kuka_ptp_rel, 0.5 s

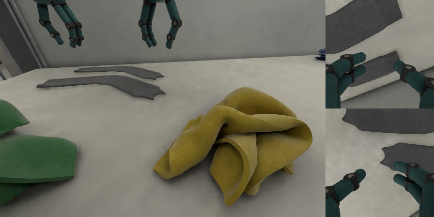R joints 118 33 -70 71 89 -94 9, 580 8 917, 7 0 -100, 57 82 4, 44, tips 0 -31 146, 12 30 147, -12 30 147. L joints 103 71 -62 82 -95 91 110, 622 310 919, 17 4 -99, 25 96 8, 43, tips 0 31 146, 12 -30 147, -12 -30 147. Torso joints 386. Base. Head 0 32. Camera 185 0 932, 85 0 -53, 0 -100 0

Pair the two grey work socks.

R: PTP_REL {A1 -0.24, A2 -5.83, A3 -1.01, A4 -9.85, A5 -1.32, A6 1.62, A7 0.13}
R: GRIP(42.7)
L: PTP_REL {A1 -0.17, A2 -2.81, A3 -1.67, A4 -6.27, A5 -0.94, A6 -2.28, A7 16.47}
L: GRIP(43.0)
